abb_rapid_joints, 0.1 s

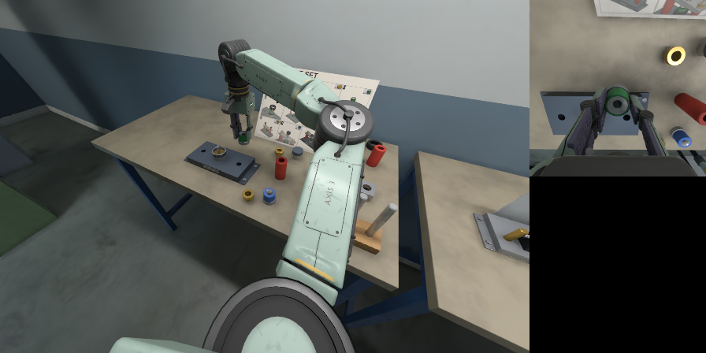R joints 19 110 -85 72 -73 100 -107, 787 190 107, 0 0 -100, -30 -95 0, 36. Torso joints 617. Base. Head 10 46. Camera 236 14 468, 69 12 -72, 17 -99 0
MoveAbsJ [19.5,109.5,-85.2,72.3,-72.9,100.1,-107.1], vmax, fine, tool0;
g_MoveTo 36.2;
Set_torso [617.2];
Set_base [0.0,0.0,0.0];
Set_head [9.8,45.8];

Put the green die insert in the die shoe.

MoveAbsJ [15.9,112.0,-84.4,73.6,-70.1,101.1,-101.8], vmax, fine, tool0;
g_MoveTo 26.7;
Set_torso [618.2];
Set_base [-0.1,0.0,0.0];
